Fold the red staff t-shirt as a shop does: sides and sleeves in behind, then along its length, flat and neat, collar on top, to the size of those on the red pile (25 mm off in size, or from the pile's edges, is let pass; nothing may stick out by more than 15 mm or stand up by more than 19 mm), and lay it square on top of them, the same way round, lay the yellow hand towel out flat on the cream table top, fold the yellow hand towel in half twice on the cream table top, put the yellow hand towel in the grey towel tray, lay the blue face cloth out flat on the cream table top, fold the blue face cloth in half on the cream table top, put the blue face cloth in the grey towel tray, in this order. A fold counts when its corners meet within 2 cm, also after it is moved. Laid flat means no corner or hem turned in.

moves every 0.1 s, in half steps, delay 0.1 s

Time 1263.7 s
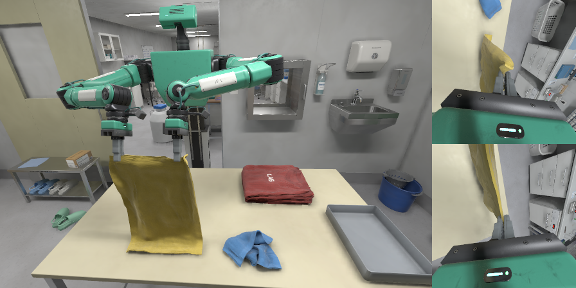C525 R413576391497592460493460409003e340533468 L466575387497592460494460409004e551511449

R504540558 L506542558506500498500
R504542554504500500500 L504542554504500500500
R502544552506500500500 L504544552504500500500
R504544552506500500500 L504544552506500500500
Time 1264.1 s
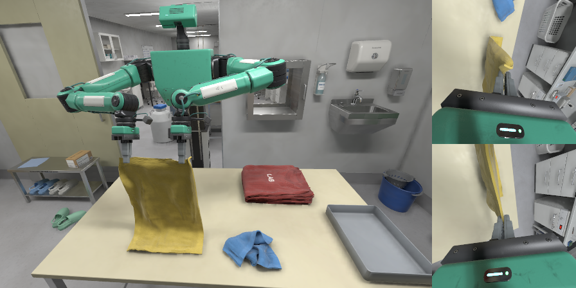C525 R414586404498593463493463407003e335539473 L467586401497593463493463407004e555517450

R504544554506500500500 L504544552506500500500
R504544552506500500500 L506546550506500500500
R504542550504500500500 L504544550e500520502
R504544552504502500500 L504546552504500500500
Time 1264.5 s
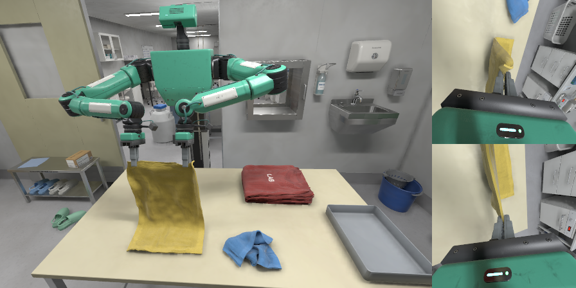C525 R415596415498594467493467406003e333544476 L468596411497594467493467406004e557522451

R502544552506502500500 L504546550506500500500
R504546550506500500500 L504546550
R504544548 L506544550504500498500
R504544550504500500500 L506546552504502498500
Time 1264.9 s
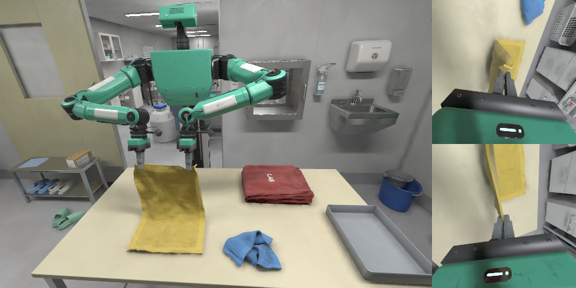C525 R415605425498595470493470405003e332548479 L468605421497595469493469405004e558526452

R504544552 L504544550504500500500
R504544550504500500500 L504544550504500500500
R504546552504500500500 L504546550504500500500e498526504
R504544550504500500500 L504546550504500500500e496526504
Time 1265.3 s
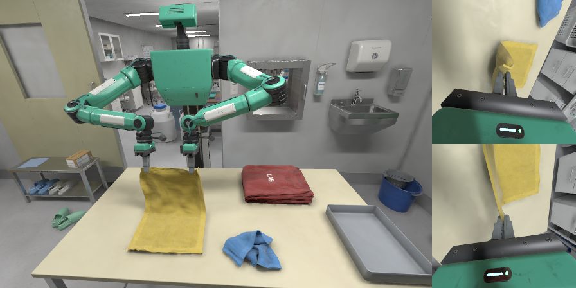C525 R416617437498596472493472404003e331555484 L469617433498596472493472404004e558534454

R504544550504500500500 L504546550504500500500e498530506
R504544550 L504544548e498528506
R504544550502500500500 L506544550504500500500e497532508
R504544550504500500500 L506544550e497534510
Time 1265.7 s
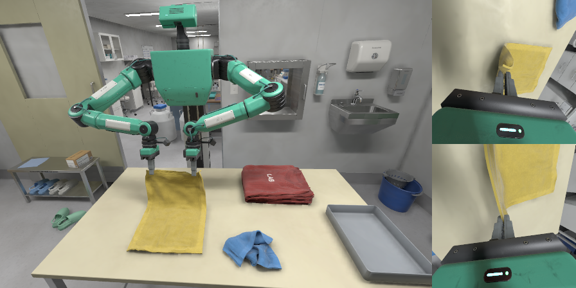C525 R417626446498597474493474404003e330560487 L470626442498596474493474404004e558539455

R504544548 L504546550e497536510
R504544550 L504546550e495536510
R504544552 L504546550502500500500e495536510
R504544550 L504544550e495536512
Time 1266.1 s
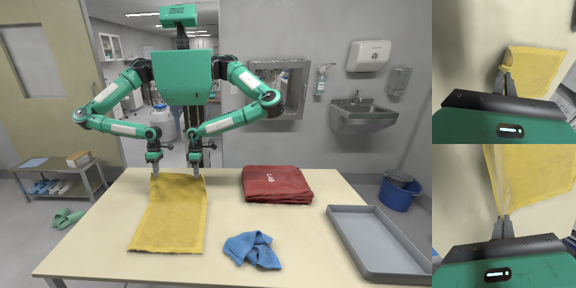C525 R418637458498597475493475403003e331567492 L471637454498597475493475403004e557549458

R504544548 L504544550e493536513
R504544550 L506544550
R504544550 L506544550
R504540548 L504542548
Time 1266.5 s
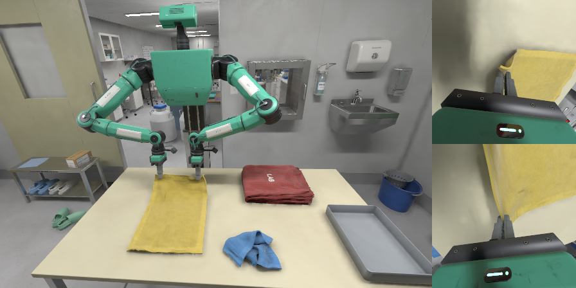C525 R419646467498597475493475403003e331572496 L472646463498597476493476403004e556556460

R503536546 L503538544
R503534540 L503534540
R503530536 L503530536
R502524532 L502526532
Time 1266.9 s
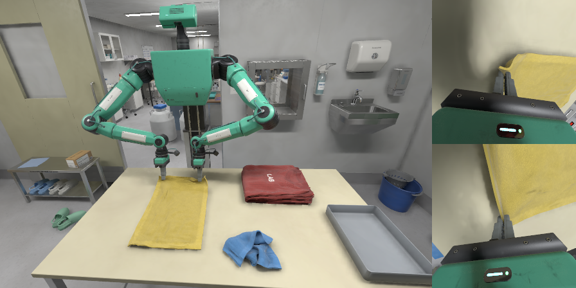C525 R419655476498597475493475403003e332577501 L472655472498597476493476403004e555563464

R502520528 L504522528
R502516522 L504516522e492510505
R503512518 L501512518
R503508512 L501508512
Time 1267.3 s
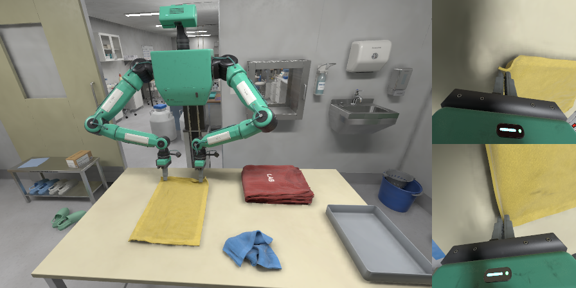C525 R420660482498597475493475403003e333580504 L473660478498597476493476403004e554568466

R501504508 L501504508
hold
hold
hold
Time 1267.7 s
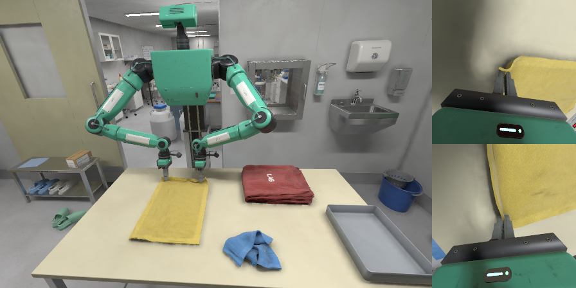C525 R420662484498597475493475403003e333581505 L473662480498597476493476403004e553569467

R500500502
hold
L502500502
L504500502
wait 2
R500498502
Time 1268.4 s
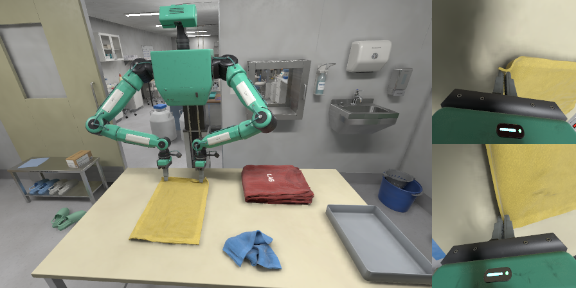C525 R420662484498597475493475403003e333581505 L473662480498597476493476403004e554569467

R500498502502500500511 L500498502500500500510
R500498506508502499500 L500498506506500498500
R501498510514502499509 L501498512514500497509
R501498512520500499500 L501498512520500499500
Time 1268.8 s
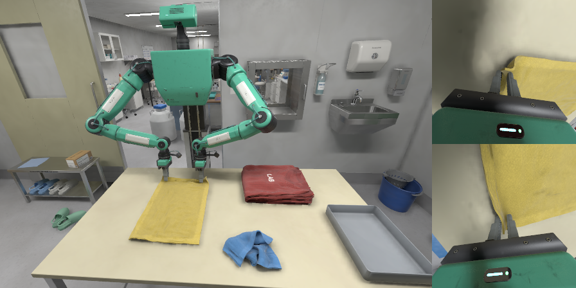C525 R420662484498598479492479402022e333581505 L473662480499598479493479403022e554568467

R501498512522500498508 L501498510522500498508
R501500512520500499500 L501498510520500499500
R501502514518500499500 L501500514518500499500
R501502516514500499500 L501502518514500499500
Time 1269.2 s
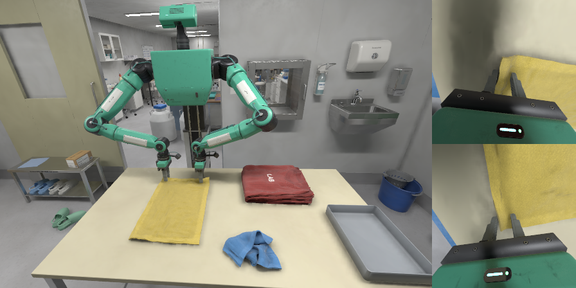C525 R420662487500600495492495400030e333579503 L473662483500600494493494400030e554566465

R501500518508500499500 L501502518508500499500
R502500522504500500500 L502502522
R502500526 L502500524e498502500
R502498526 L502498526
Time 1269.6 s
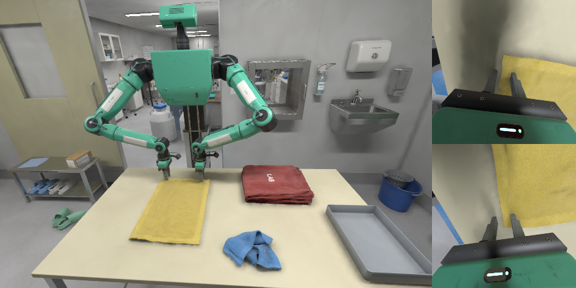C525 R420662491500600501492501400030e333579503 L474662487501600500493500400030e554567466

R502498524e500500500 L502498524
R501496520 L502496522
R501490516 L503490518
R501478514 L503478512
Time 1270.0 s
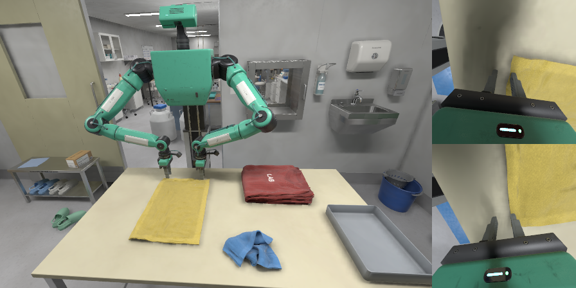C525 R421662495500600500492500400030e333580504 L474662491501600500493500400030e554568466

R501464508500500500506 L501464508500500500506
R500450502 L500450504
R498442500500500500511 L500442500500500500505
R500442498 L500442498
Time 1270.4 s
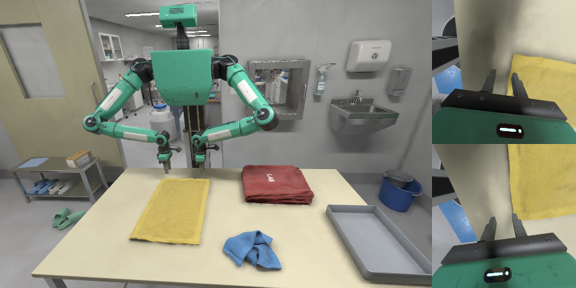C525 R421651496500600500492500400041e331577503 L474651492500600499493500400041e556564465

R500452496 L500452498e505470484
R500472500 L500472498e501480488
hold
L500498502
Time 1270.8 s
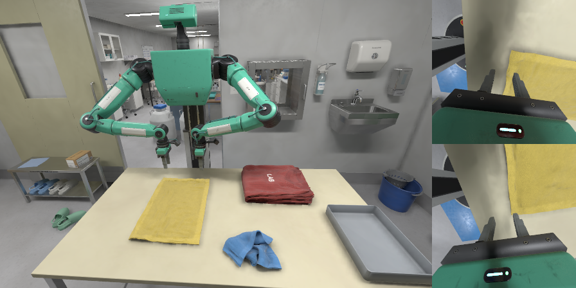C525 R421645496501600500492501400041e330575502 L474645492500600500493500400041e557560463

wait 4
R502500500
hold
hold
hold
B501501495
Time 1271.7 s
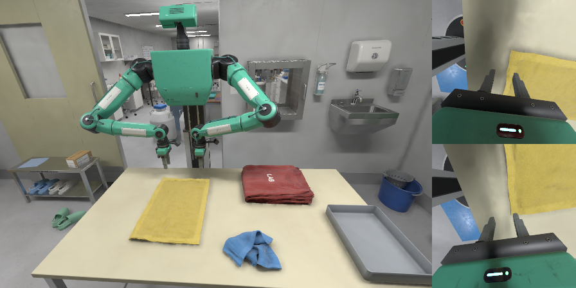C525 R421645496500600501492501400041e330575501 L474645492501600500493500400041e556560463

B505503481
B510505463
R500500500 B514506450
B515507446
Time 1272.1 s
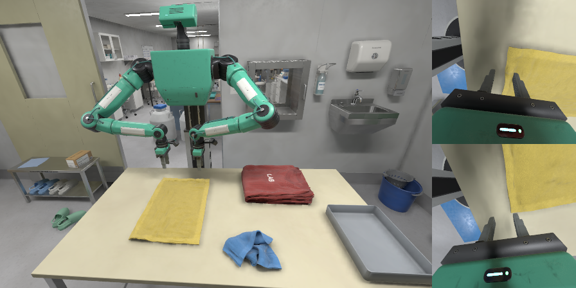C525 R417645496500600500484500401041e326575510 L470645488500600499485499401041e547560450

B513506450
B509505463
B504502482
hold
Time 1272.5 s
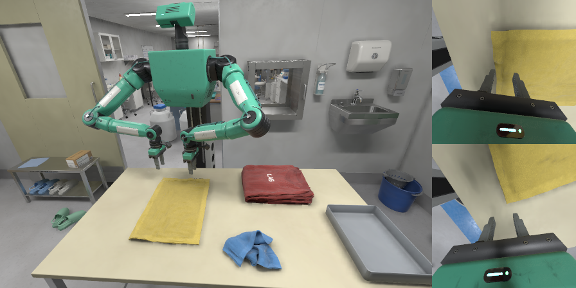C525 R410645496501600501471501404041e322575521 L461645481501600500472500404041e536560435

hold
hold
hold
R502498499500502500500 L498496494500502500500
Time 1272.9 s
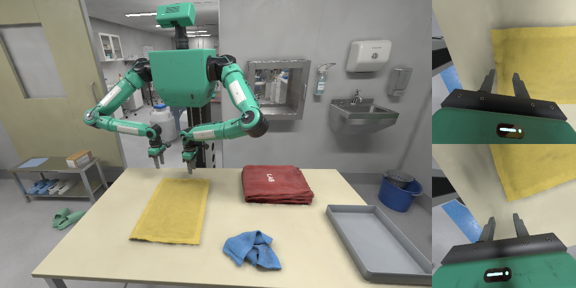C525 R410645497501600500471500404041e322575521 L461645482500600499472500404041e536560436

R502494499500504500500 L494492487500504500500
R504488499500510500500 L488484474500510500500
R505484496500514500500 L482478461500514500500
R509482495500518500500 L477472450500518500500
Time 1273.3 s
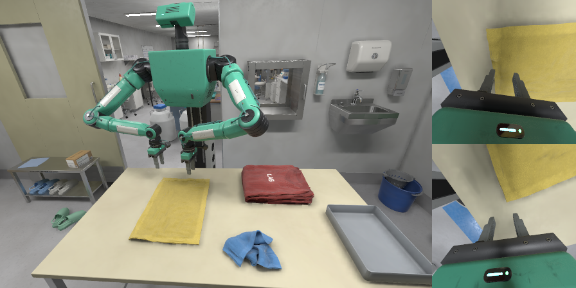C525 R410644496501600500467501405041e322575521 L460643478500600500468500405041e535558434

R510480493500520500500 L475470443500520500500
R510478493500522500500 L471468438500522500500
R508480493500522500500 L472468439500522500500
R508480493500522500500 L472468439500522500500e482452480
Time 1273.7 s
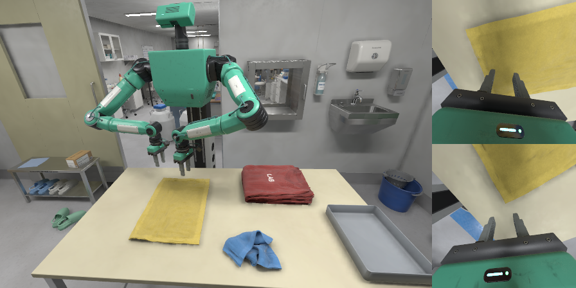C525 R412640494501600500454501411041e324577520 L454637465500600500454500411041e533549430

R509480495501522502500 L469468438500522500500
R507480494501522502500 L469472438500524500500
R507482494500524500500 L469474438498524501500
R508482491498524501500 L469476438499524502500
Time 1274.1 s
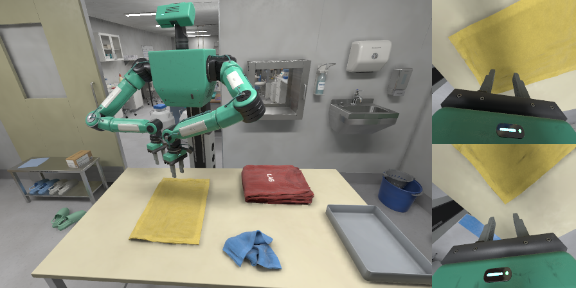C525 R414635492500600501439501420041e326578519 L448631451501600500439501420041e529539426

R507482494498524501500 L468478439501526502500
R507482494500526500500 L466480435500526500500
R506484492500528500500 L465486437500526500500
R504484493500526500500 L466490439500526500500e465484494
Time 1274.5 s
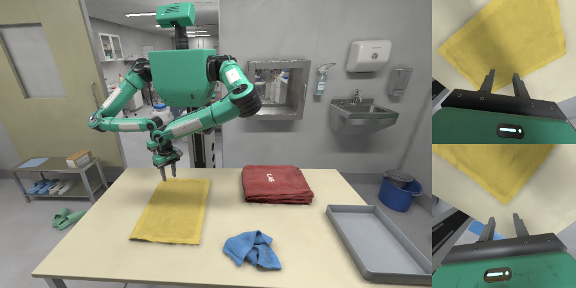C525 R415631490500600500423500436041e328581519 L439626435500600500423500436041e523533424

R503486495500526500500 L466492441498526501500
R505488494500528500500 L467494443498528501500
R505488494500528500500 L467496445498528501500
R502488493500526500500 L468496447498528501500
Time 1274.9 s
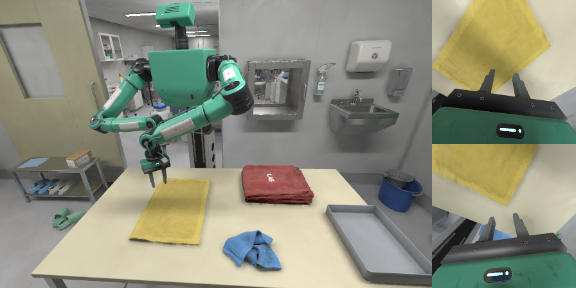C525 R416629488500600500413500451041e330582520 L432625423500600500413500451041e517532423

R502488493500526500500 L468496447500528500500
R503490495501528502500 L466496447500526500500
R503490495500528500500e507504496 L465496450498526501500e455502503
R503490495500526500500e500494487 L467496451498528501500e455502503
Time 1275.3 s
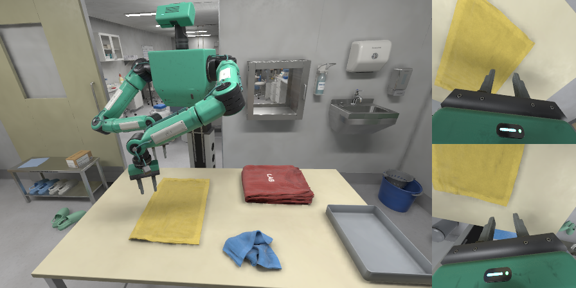C525 R416626487500600500404500473041e332584520 L424624409500600501404500472041e507532424

R503490495500526500500e496486480 L467496451498528501500e456506505
R503492495500528500500e500492487 L468496453500526500500e454510507
R501494496500528500500 L469496457500526500500e453512510
R501494498500524500500 L472498462498524501500e457512510
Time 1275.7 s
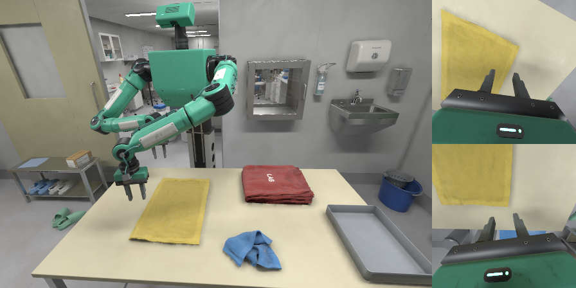C525 R417625485500600500400500491041e332583518 L417624400500600501400500490041e499533424

R502496499500518500500e500494492 L476498469498520501500e461510509
R502496499500512500500e495484483 L484498480498514501500
R501498498500508500500e494484485 L490498488498508501500
R502498499500504500500e497490490
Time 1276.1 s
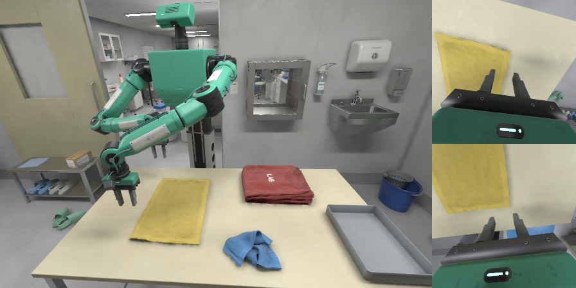C525 R417624484500600500400500505041e332582517 L411624393500600500400500506041e491535426

hold
hold
hold
R501500502
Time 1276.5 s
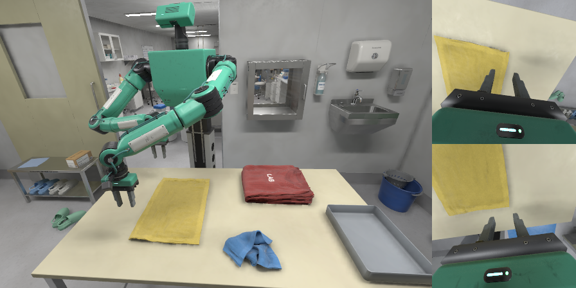C525 R417624484500600500400500507041e331581516 L411624392500600500400500507041e491535426

R501508502e500508500 L502506501e494514502
R502522501e502524499 L502522501e494528502
R502536501e502536499 L501536502e494542502
R501546502e500540500 L501546502e493550504
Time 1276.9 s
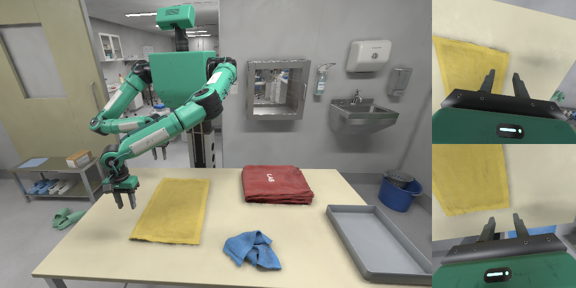C525 R417628484500600500400500507041e331584516 L411628392500600500400500507041e491537426

R501550502e501542502 L502548501500502500500e493550504
R501542502e500540500 L502540501e494544502
R502540501e499540498 L501540504e494546502
R502538501e501540498 L501538504e494546502
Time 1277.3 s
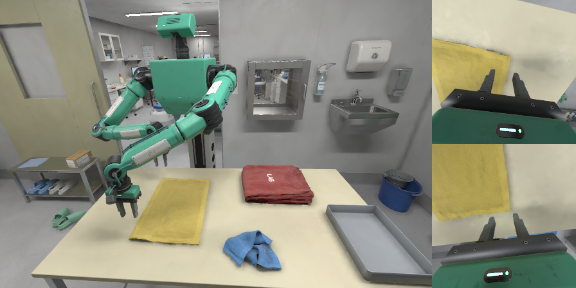C525 R417639484500600500400500507041e331595517 L411639392500600500400500508041e490550427

R502538501e501540498 L502538501e496544501
R501536502e499540498 L502536501e496542501
R501528502e500538494 L502526501e498536499
L501512502
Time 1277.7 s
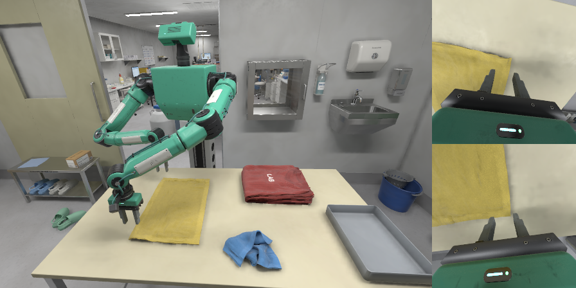C525 R417647484500600500400500507041e331604516 L411647392500600500400500508041e491558427

hold
hold
hold
hold
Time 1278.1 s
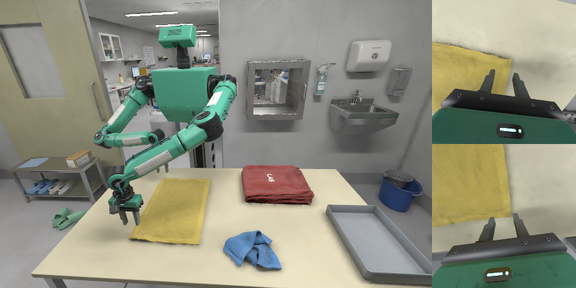C525 R417647484500600500400500507041e331605516 L411648392500600500400500508041e491558426

R499510502 L499508502
R495520506499500496500 L495516506501500498500
R494526508500500494500 L494524508500500494500
R496528507500500494500 L494528508498498494500
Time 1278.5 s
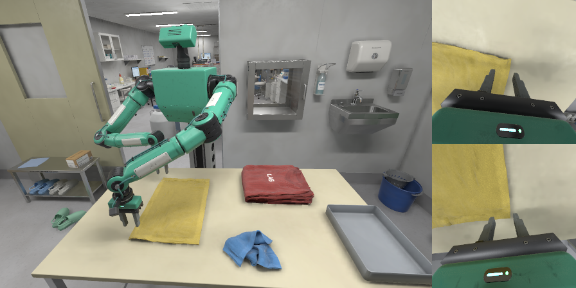C525 R416650485502600500400502507041e330605518 L410650392502600500400502508041e489560427

R498530507498502494500 L497530505498498494500
R500532506498502494500 L501530504
R501532504 L501532504499500498500
R503532503 L503532503
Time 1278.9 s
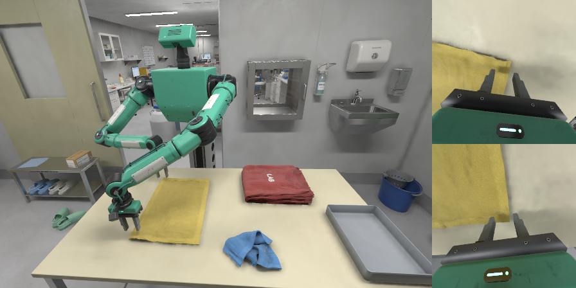C525 R415658486506600499401506508041e328606523 L409657393505600500400505507041e484564430

R502528501 L502528501
R502522499 L502522501
R502512501 L501510502
hold
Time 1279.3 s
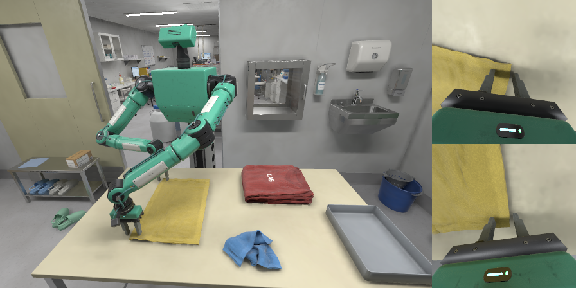C525 R415663486507600499401507508041e328607525 L409663393506600500400506507041e481569432

L503498503
hold
hold
R501500502 L502500501
R502504501 L502504501
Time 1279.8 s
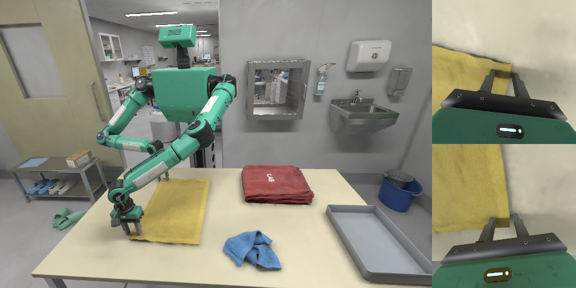C525 R415664486507600499401507508041e328607526 L409664393506600500400506507041e481569432

R502506501 L502506501
R502504501 L502504501
R502504501 L503504503
R502506501
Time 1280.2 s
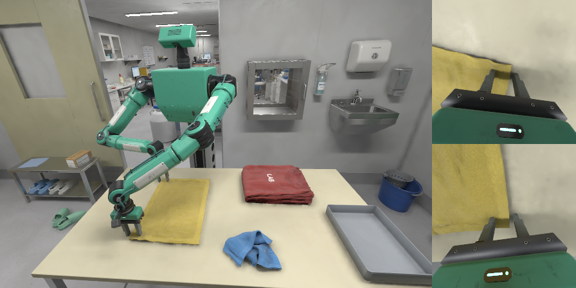C525 R415665486507600499401507508041e328608526 L409665393506600500400506507041e481570433

L502504501
hold
hold
R502506501500500500496 L502504501500500500496
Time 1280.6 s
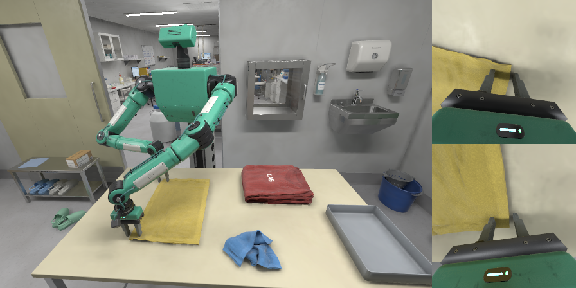C525 R415665486506600499401506508041e329608526 L409665393506600499400506507041e481570433

R504504501 L505504503
R506504500501500498494 L507504502502500499491
R507504502 L509504502
R507502502499500498495 L509504502499500498494
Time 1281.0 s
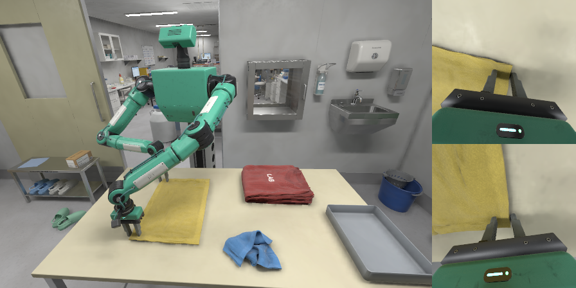C525 R416665486507600500401507508032e329608526 L409665393507600500400507507032e480570433

R509502502 L509502502
R508504500499500498495 L509502502499500498496
R508502500 L511504501501500496500
R507502502501500498496 L509504502501500496495
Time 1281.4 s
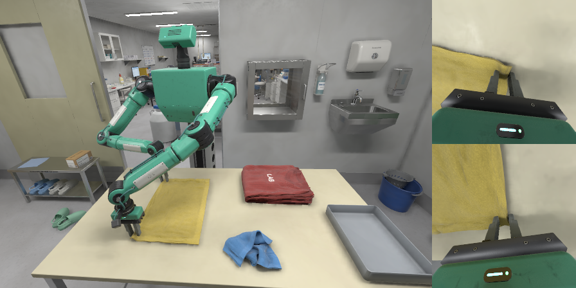C525 R417665486509600499401509508022e329608526 L411665393509600499401509507022e480570433

R507504502501500496500 L509502502499500496500
R507504502501500496495 L509504502499500496496
R509502502499500496500 L509504502
R509502502498500494493 L509502502499500498493
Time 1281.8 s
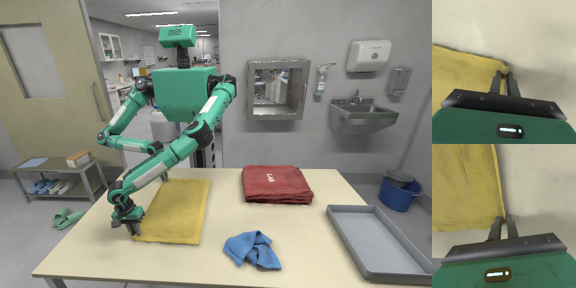C525 R418665486512599499401512508013e329608526 L411665393512599499401512507014e480570433

R509502502501500496493 L510502499499500498493
R506504500501500498500 L508504500
hold
R502502501
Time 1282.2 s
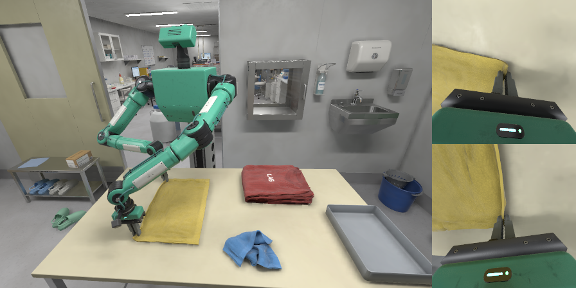C525 R419665486515599499401515508004e328608527 L412665393513599499401513507006e480570433

L506504500
R502504501
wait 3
R504502501 L506500500
R504498501 L509498502
R506492500501500502500 L511492501501500502500
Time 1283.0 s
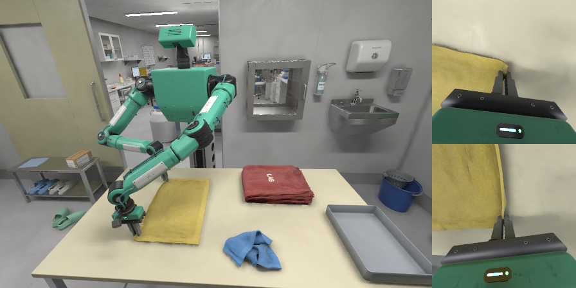C525 R419665486515599499401515508004e328608527 L413664393513599499401513507006e480570433

R511484501499500504500 L512482499
R515476500500500506500 L514474498499500504500
R516470499500500508500 L516470499500500506500
R518468499500500508500 L521468500500498506500
